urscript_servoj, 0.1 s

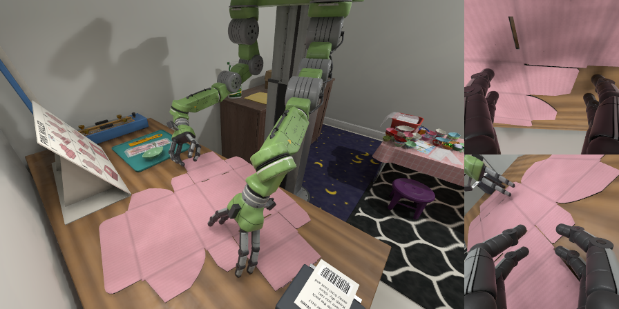R joints 2 -21 79 27 80 -71 60, 618 -28 835, 47 74 -49, 59 -67 -44, 40, tips 18 -28 147, 18 28 147, -18 28 147, -18 -28 147. L joints 18 45 25 15 42 -83 -104, 746 333 804, 34 -19 -92, 28 96 -9, 126, tips 15 77 145, 18 -74 147, -18 -74 147, -18 74 147. Torso joints 658. Base. Camera 979 572 1287, -60 -59 -54, -69 72 -1
servoj([0.0370, -0.3648, 1.3715, 0.4732, 1.3895, -1.2366, 1.0436]) # right
rq_move(174) # right
set_thumb([0.018, -0.028, 0.147]) # right
set_index([0.018, 0.028, 0.147]) # right
set_middle([-0.018, 0.028, 0.147]) # right
set_ring([-0.018, -0.028, 0.147]) # right
servoj([0.3165, 0.7897, 0.4378, 0.2693, 0.7296, -1.4421, -1.8095]) # left
rq_move(0) # left
set_thumb([0.015, 0.077, 0.145]) # left
set_index([0.018, -0.074, 0.147]) # left
set_middle([-0.018, -0.074, 0.147]) # left
set_ring([-0.018, 0.074, 0.147]) # left
set_torso([0.658])
set_base([0.000, 0.000, 0.0000])

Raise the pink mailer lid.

servoj([0.0373, -0.2996, 1.3198, 0.4405, 1.3893, -1.2229, 1.0262]) # right
set_thumb([0.018, -0.029, 0.147]) # right
servoj([0.3239, 0.8180, 0.3974, 0.2645, 0.7421, -1.4251, -1.8322]) # left
rq_move(5) # left
set_thumb([0.018, 0.074, 0.147]) # left
set_torso([0.657])
set_base([0.000, 0.000, -0.0009])
